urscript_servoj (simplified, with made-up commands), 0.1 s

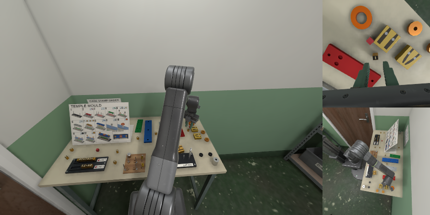R joints 21 48 76 0 57 -156, 556 -265 61, 0 0 -100, -72 -70 0, 28. Torso joints 418. Base. Camera -80 -7 678, 83 -6 -56, -7 -100 0
servoj([0.3743, 0.8308, 1.3209, -0.0002, 0.9890, -2.7162])
rq_move(189)
set_torso([0.418])
set_base([0.000, 0.000, 0.0000])

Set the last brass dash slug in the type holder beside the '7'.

servoj([0.3733, 0.8368, 1.3218, -0.0007, 0.9824, -2.7140])
set_base([0.000, 0.000, 0.0001])
